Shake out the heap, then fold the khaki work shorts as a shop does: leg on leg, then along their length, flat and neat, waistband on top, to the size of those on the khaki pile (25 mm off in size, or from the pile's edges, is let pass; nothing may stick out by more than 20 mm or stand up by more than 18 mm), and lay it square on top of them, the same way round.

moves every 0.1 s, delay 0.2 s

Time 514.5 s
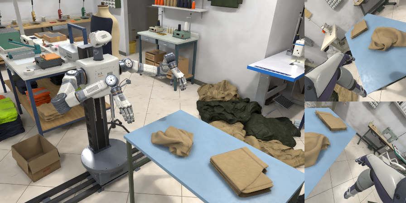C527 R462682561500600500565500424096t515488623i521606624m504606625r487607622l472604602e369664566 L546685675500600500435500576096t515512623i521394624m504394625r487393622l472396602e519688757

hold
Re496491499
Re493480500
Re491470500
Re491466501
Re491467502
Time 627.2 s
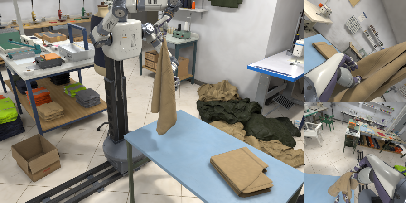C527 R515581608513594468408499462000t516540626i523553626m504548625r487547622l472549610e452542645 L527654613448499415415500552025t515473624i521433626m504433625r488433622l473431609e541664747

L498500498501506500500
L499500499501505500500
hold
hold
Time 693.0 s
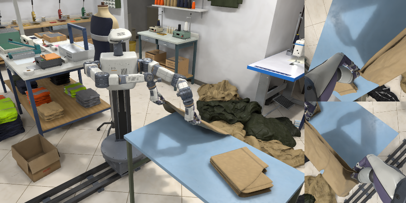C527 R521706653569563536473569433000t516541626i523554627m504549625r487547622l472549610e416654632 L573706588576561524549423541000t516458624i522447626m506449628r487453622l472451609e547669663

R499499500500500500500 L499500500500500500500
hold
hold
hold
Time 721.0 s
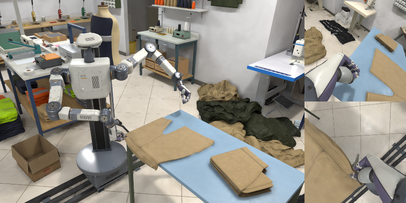C527 R452745595568556548471580448000t516541626i523553627m504549625r487547622l472549610e345690589 L562717675473557423405472513000t514458623i522448626m504450625r487449622l472447609e493636748

R486500489 L487500489 B492514500
R486499489 L486500489 B491514500
R485500487 L486500488 B491515500
R486500488 L486500488 B491515500
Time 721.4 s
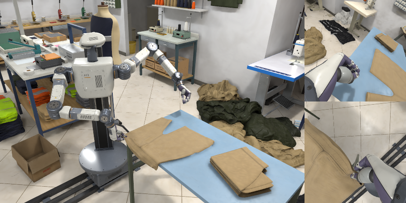C527 R453745595568556548471580448000t516541626i523553627m504549625r487547622l472549610e345689592 L562717675473558423405472513000t514458623i522448626m504450625r487449622l472447609e497635752

R486500487 L486500487 B491515500
R485500488 L485500488 B491515500
R485500488 L485500488 B491515500
R485501488 L485500488 B490514500
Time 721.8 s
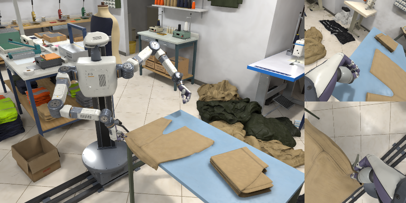C527 R453745595568556548471580448000t516541626i523553627m504549625r487547622l472549610e346689596 L562717675473557423405472513000t514458623i522448626m504450625r487449622l472447609e501634757

R486500487 L485500488 B490515500
R485500488 L485500488 B491515500
R486500488 L486501487 B491515500
R486501488 L486501487 B492514500
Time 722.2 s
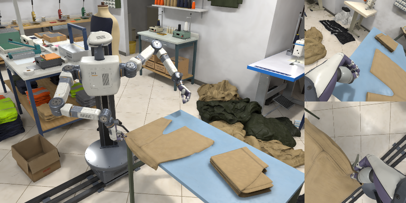C527 R453744595568556548471580448000t516541626i523553627m504549625r487547622l472549610e346688601 L562717675473558423405472513000t514458623i522448626m504450625r487449622l472447609e506634762

R486500489 L486499489 B492513500
R487500489 L487500489 B492512500
R488500490 L487499490 B492513500
R489500490 L488500490 B493512500
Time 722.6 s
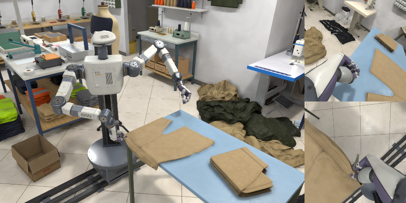C527 R453745595568556548471580448000t516541626i523553627m504549625r487547622l472549610e347688605 L562717675473557423405472513000t514458623i522448626m504450625r487449622l472447609e512634767

R489500490 L489500490 B493511500
R490500492 L490500491 B494510500
R490500492 L490500492 B494510500
R492500493 L492501493 B494509500
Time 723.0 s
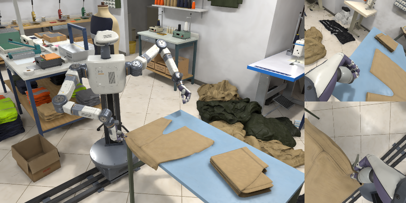C527 R453745595568556548471580448000t516541626i523553627m504549625r487547622l472549610e348687609 L562717675473557423405472513000t514458623i522448626m504450625r487449622l472447609e516634770

R492500493 L493501494 B495508500
R493500495 L493500495 B496507500
R494501495 L494499495 B497505500
R495501496 L495499496 B497504500
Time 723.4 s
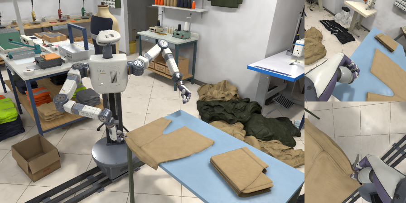C527 R453745595568556548471580448000t516541626i523553627m504549625r487547622l472549610e349687612 L562717675473557423405472513000t514458623i522448626m504450625r487449622l472447609e520634773

R496500497 L497500497 B498503500
L497500498 B499503500
R499500499
R499500499 L499500498
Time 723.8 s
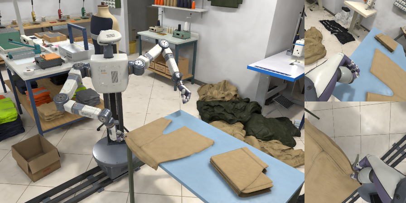C527 R452745595568556548471580448000t516541626i523553627m504549625r487547622l472549610e350687614 L562717675473557423405472513000t514458623i522448626m504450625r487449622l472447609e522635775

R497500499500501500500 L499500498 B500500502
R496500499 L498500496500501500500 B500500504
R495500498500501500500 L498500493500502500500 B500500506
R493500498500501500500 L498500491 B500500507
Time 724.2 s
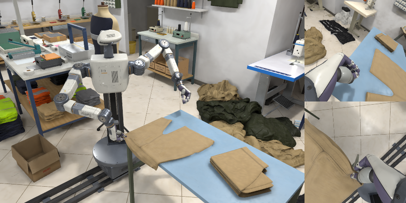C527 R452745594568556548471580448000t516541626i523553627m504549625r487547622l472549610e350687614 L562717675473558423405472512000t514458623i522448626m504450625r487449622l472447609e523635775

R491500497500502500500 L497500489500502500500 B500500509
R489500497500503500500 L496500488500503500500 B500500511
R487500497500503500500 L495500486500503500500 B500500514
R486500497500503500500 L495500484500503500500 B500500515
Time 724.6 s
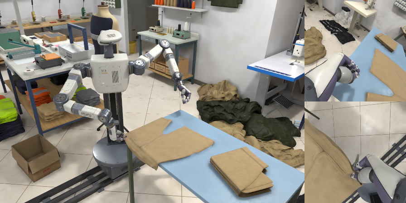C527 R452745594568556548471580448000t516541626i523553627m504549625r487547622l472549610e349687613 L562717675473557423405472513000t514458623i522448626m504450625r487449622l472447609e524635775

R484500496500504500500 L495500481500503500500 B500500516
R483500496500504500500 L494500479500504500500 B500500518
R481501495500504500500 L493500478500504500500 B500500519
R481500495500504500500 L493500477500505500500e516500485 B500500521
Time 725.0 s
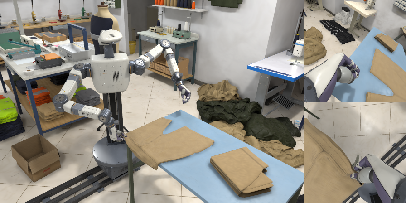C527 R452745594568556548471580448000t516541626i523553627m504549625r487547622l472549610e349687611 L562717675473558423405472513000t514458623i522448626m504450625r487449622l472447609e525635777

R479500494500505500500 L493500476500505500500e517500484 B500500521
R478500494500505500500 L493500475500505500500e518500483 B500500523
R477500494500505500500 L492500474500505500500e518502483 B500500523
R477500495500505500500 L492500473500505500500e518502483 B500500524
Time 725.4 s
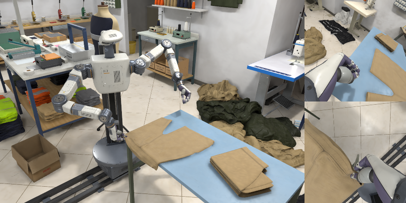C527 R453745594568556548471580448000t516541626i523553627m504549625r487547622l472549610e348686608 L562717675472558423405472513000t514458623i522448626m504450625r487449622l472447609e528636778

R476500494500505500500 L492500473499505500500e518503482 B500500524
R476500494501506500500 L491500472499505500500e518502482 B500500525
R476500494501506500500 L491500472500505500500e518503481 B500500525
R476500494500506500500 L491500472500506500500e518503481 B500500525
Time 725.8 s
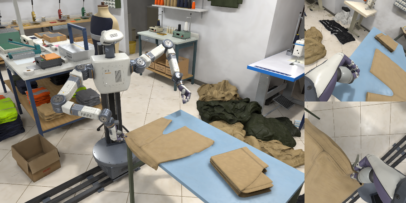C527 R453745594567556548471580448000t516541626i523553627m504549625r487547622l472549610e348685605 L562717675473557423405472513000t514458623i522448626m504450625r487449622l472447609e531636780

R475500494500505500500 L491500472500506500500e518504480 B500500525
R475500494500505500500 L492500472500506500500e518504480 B500500525
R476500494500505500500 L492500472500505500500 B500500525
R477500494500505500500 L492500473500505500500 B500500524
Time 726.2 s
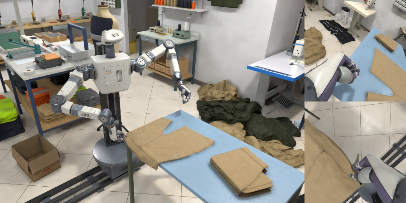C527 R453745594568556548471580448000t516541626i523553627m504549625r487547622l472549610e347684602 L562717675472557423405472513000t514458623i522448626m504450625r487449622l472447609e534637781

R478500494500505500500 L492500474500505500500 B500500523
R478501495500505500500 L492500475500505500500 B500500522
R479501495500505500500 L493500476500505500500 B500500522
R480500495500504501500 L493500477500504500500 B500500521
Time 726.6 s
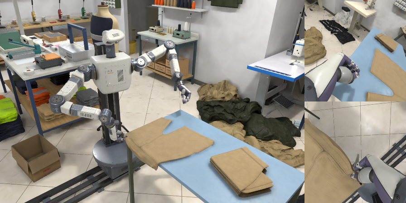C527 R453745595568556548471580448000t516541626i523553627m504549625r487547622l472549610e347683600 L562717675473557423405472513000t514458623i522448626m504450625r487449622l472447609e536639783

R482500495500504501500 L493500478500504500500 B500500519
R483500496500504500500 L494500480500504500500 B500500517
R484500496500504500500 L494500482500504500500 B500500516
R485500496500503500500 L495499483500503500500 B500500515
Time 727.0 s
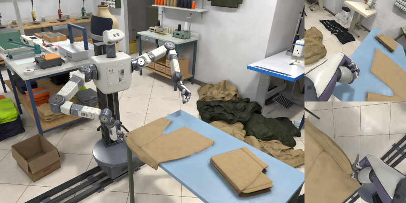C527 R453745595567556548471580448000t516541626i523553627m504549625r487547622l472549610e348682598 L562717675473557423405472513000t514458623i522448626m504450625r487449622l472447609e537642785

R488500497500503500500 L496499485500502500500 B500500513
R489501497 L497500487500502500500 B500500511
R491500498500502500500 L497500490500502500500 B500500509
R493500498 L498500492500502500500 B500500507
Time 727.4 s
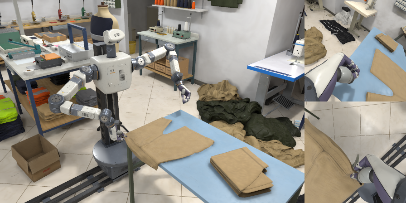C527 R453745595567556548471580448000t516541626i523553627m504549625r487547622l472549610e347681597 L562717675473557423405472512000t514458623i522448626m504450625r487449622l472447609e537645787

R495500499500501500500 L498500494 B500500505
R497500499 L499500496 B500500503
Lt501498499
hold
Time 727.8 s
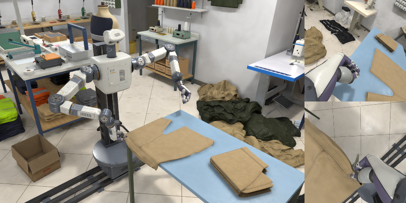C527 R453745595567556548471580448000t516541626i523553627m504549625r487547622l472549610e347680596 L562717675473557423405472513000t514458623i522448626m504450625r487449622l472447609e538648789

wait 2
R500499500
L500503500
Re499503500 L500506500e500506500
Re498507500 L500510500e500510500
Re498509499 L500513500e499514500
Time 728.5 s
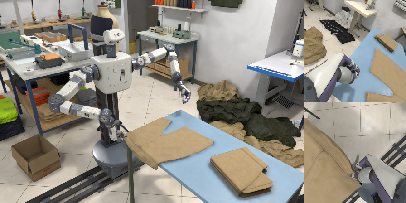C527 R453744595567556548471580448000t516541626i523553627m504549625r487547622l472549610e347680596 L562717675473557423405472513000t514458623i522448626m504450625r487449622l472447609e538648789

Re498510499 L500515500e500516500
R500499500e498512499 L500518500e500518500
Re498513500 L500520500e500520500
Re498514499 L500523500e500522500
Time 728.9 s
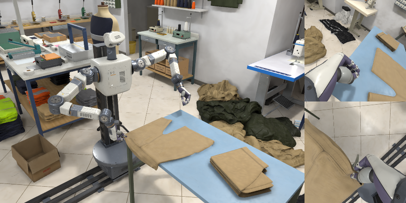C527 R453745595567556548471580448000t516541626i523553627m504549625r487547622l472549610e347683596 L562721675473557423405472513000t514458623i522448626m504450625r487449622l472447609e538653789

Re498514499 L500523500e500523500
Re498515499 L500524500e500524500
Re498516499 L500524500e500524500
R500500500e499516499 L500524500e500524500
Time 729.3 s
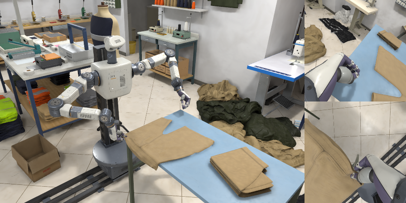C527 R453744594567556548471580448000t516541626i523553627m504549625r487547622l472549610e346688596 L562730675473557423405472513000t514458623i522448626m504450625r487449622l472447609e538661789

Re499516499 L500522500e500523500
Re499515499 L500520500e499521500
Re500513499 L500518500e500519500
Re500511499 L500516500e500516500
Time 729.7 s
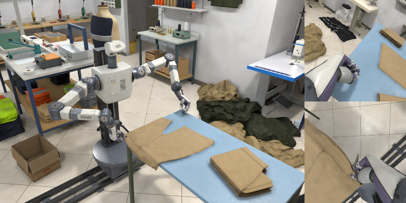C527 R453744595567556548471580448000t516541626i523553627m504549625r487547622l472549610e345694595 L562738675473557423405472513000t514458623i522448626m504450625r487449622l472447609e538670789

R501501500e500509500 L499516500e500515500
R501502500e499508500 L499517500
hold
L498516499
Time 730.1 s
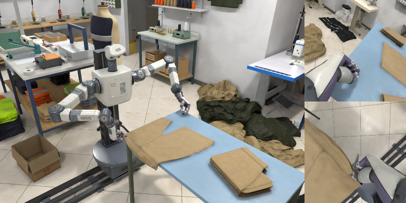C527 R452744595567556548471580447000t516541626i523553627m504549625r487547622l472549610e345698595 L563742675473558423405473513000t514458623i522448626m504450625r488452620l479451607e537675789

hold
hold
L498503499r499495503l495497502
L498491500t500503500i500497500m500496500r498490504l493491503
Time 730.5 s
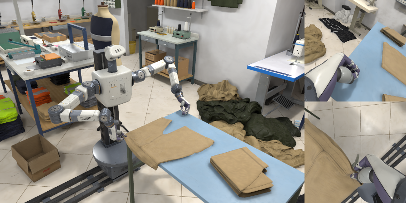C527 R452744595567556548471580448000t516541626i523553627m504549625r487547622l472549610e345699595 L563743675474558423404474513000t514458623i522448626m504450625r489454618l480452606e537676789

L496479505t500515501i502484502m500490500r498480504l491483504
L494470511t500524501i501480501m500479501r498476503l494477502
L488472521t500523501i500480500m500477501r500479500l498480500
L486481525t500514500i499487499m500484500r501488499
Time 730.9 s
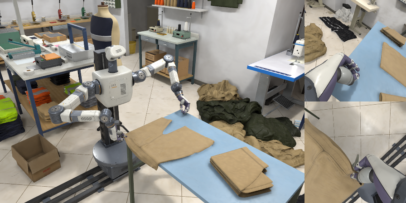C527 R453745595567556548471580448000t516541626i523553627m504549625r487547622l472549610e345700595 L562739676473558423405472512008t514465624i522440627m504444625r487440623l473440610e536673790

L489491519i499493499m500492499r501494498l501492499
L495497509
Lt501500500i499500499
hold
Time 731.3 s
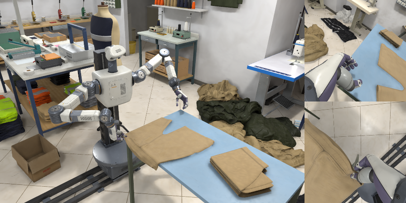C527 R453744595567556548471580448000t516541626i523553627m504549625r487547622l472549610e345699595 L557732684473557423405472512044t514483624i522424626m504425626r487424622l472423609e527661795

hold
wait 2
L496501503499501500500
L492501507499502499500
L486501511498503499500
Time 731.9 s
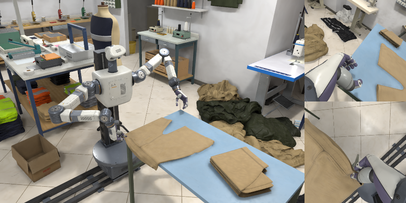C527 R453744595567556548471580448000t516541626i523553627m504549625r487547622l472549610e345699595 L557732684473557423405472513045t515483624i521424625m504424625r487423621l473421609e526661795

L482501514497504499500
L477502518495505499500
L473504521494506498500
L471506522494507497500
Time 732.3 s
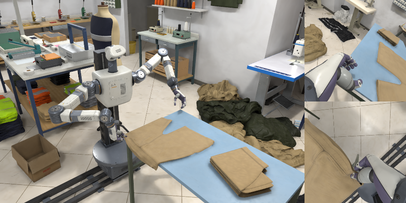C527 R453745595567556548471580448000t516541626i523553627m504549625r487547622l472549610e345699595 L553732687471556422405473517045t515483624i521424625m504424625r487423621l473421609e522661799

L470508519493508497500
L472512514492509497500
L475515507491510497500
L479521502490510498500
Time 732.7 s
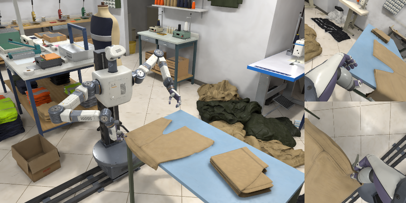C527 R453744595567556548471580448000t516541626i523553627m504549625r487547622l472549610e345699595 L542734695466550421406478527045t515483624i521424625m504424625r487423621l473421609e512667809

L481527498490509498500
L484533495490508498500
L485535494491507498500
L487537494492507499500
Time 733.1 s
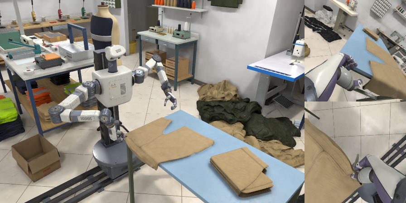C527 R453745595567556548471580448000t516541626i523553627m504549625r487547622l472549610e345699595 L534739697458542420409485539045t515483624i521424625m504424625r487423621l473421609e506683815

L487535494493506499500
L489528495495505500500e509523493
L492519496497504500500e519502491
L494512498498504500500e537478483
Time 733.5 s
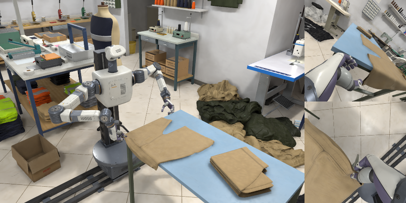C527 R453745595567556548471580448000t516541626i523553627m504549625r487547622l472549610e345699595 L528752694452534419413492549045t515483624i521424625m504424625r487423621l473421609e506701814

L497512498e547470474
L499513497498500499500e544476473
L499514497498500499500e533489476
L497517497497501499500e534495471
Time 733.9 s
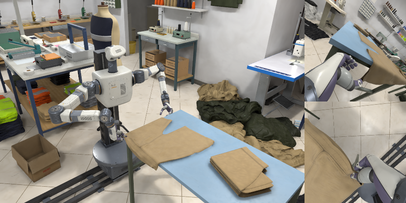C527 R453744595567556548471580448000t516541626i523553627m504549625r487547622l472549610e345700595 L524759693447530421416495554045t515483624i521424625m504424625r487423621l473421609e517697809

L495520496497503499500e540496462
L495521495497502500500e538498460
L496517495498502500500
L497509498
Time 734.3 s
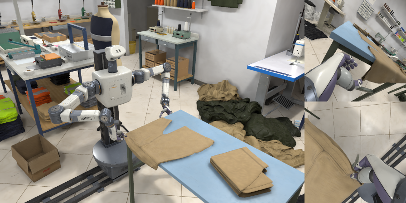C527 R453744595567556548471580448000t516541626i523553627m504549625r487547622l472549610e345700595 L523765692446528420417498555045t515483624i521424625m504424625r487423621l473421609e531693797

hold
hold
L500500500
hold
